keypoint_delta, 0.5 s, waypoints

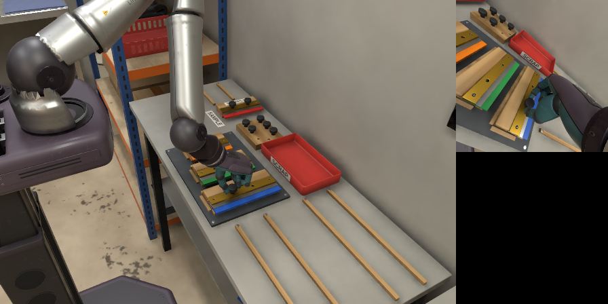R 13 647 698, 0 100 0, 89 0 46, 10, tips 13 29 125, 17 63 125, 7 45 69, -10 42 62, -21 41 56. Base. Camera 1552, 0 61 79, 100 0 0

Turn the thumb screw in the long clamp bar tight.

R500500500493499497505499503t499495500i502505500m500500499l500500500
